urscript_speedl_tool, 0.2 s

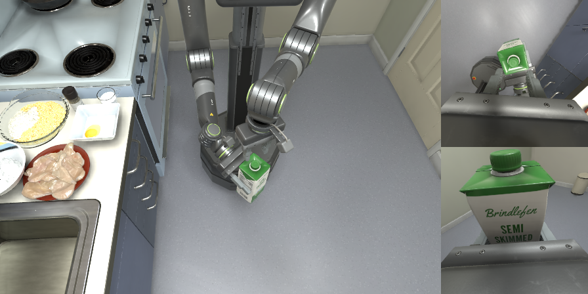R 108 799 386, 68 31 -66, -70 0 -72, 67. L 94 638 398, 0 100 0, -91 0 -42, 45. Camera 869, 0 84 55, 100 0 0

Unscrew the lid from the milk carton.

speedl(in_tool([0.003, 0.003, 0.000, 0.00, 0.00, 0.00]), a=5) # right
rq_move(110) # right
speedl(in_tool([0.000, 0.000, 0.000, 0.00, 0.00, 0.00]), a=5) # left
rq_move(151) # left
